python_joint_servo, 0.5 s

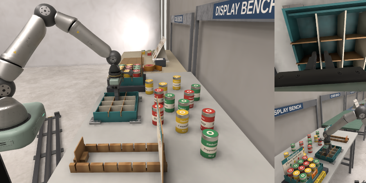R joints -40 39 -36 104 30 48 4, 540 117 47, 0 0 -100, -26 -97 0, 21. Torso joints 479. Base. Camera 467 -835 449, 18 91 -36, 98 -21 -5
arm.servo_j([-0.705, 0.673, -0.636, 1.807, 0.522, 0.838, 0.076])
arm.gripper.move(0.021)
torso.move(0.479)
base.move(0.000, 0.000, 0.000)

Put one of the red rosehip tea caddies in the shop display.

arm.servo_j([-0.713, 0.649, -0.650, 1.799, 0.501, 0.867, 0.089])
arm.gripper.move(0.022)
